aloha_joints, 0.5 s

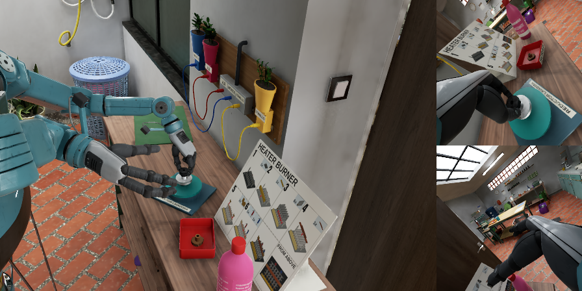R joints 124 20 -115 132 -141 112 30, 507 -108 449, 92 30 -25, 31 -95 -3, 96, tips 15 -12 123, 21 106 124, 4 106 125. L joints 36 43 -23 77 70 -64 -38, 542 343 105, 0 0 -100, -75 66 1, 15, tips 15 -26 124, 16 -67 125, 6 -45 63. Torso joints 327. Base. Camera 559 -697 877, 7 84 -54, 100 -6 5
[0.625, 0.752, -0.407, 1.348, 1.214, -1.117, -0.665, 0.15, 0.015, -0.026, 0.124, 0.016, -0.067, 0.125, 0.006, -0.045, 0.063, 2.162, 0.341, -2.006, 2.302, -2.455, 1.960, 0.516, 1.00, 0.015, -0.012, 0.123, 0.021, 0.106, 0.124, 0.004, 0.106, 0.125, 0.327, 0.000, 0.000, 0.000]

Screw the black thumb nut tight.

[1.087, 0.532, -0.600, 0.567, 1.417, -1.600, -1.816, 0.00, 0.017, -0.046, 0.118, 0.018, -0.048, 0.119, 0.006, -0.045, 0.063, 2.162, 0.342, -2.006, 2.303, -2.455, 1.960, 0.516, 1.00, 0.015, -0.012, 0.123, 0.021, 0.106, 0.124, 0.004, 0.106, 0.125, 0.327, 0.000, 0.000, 0.000]
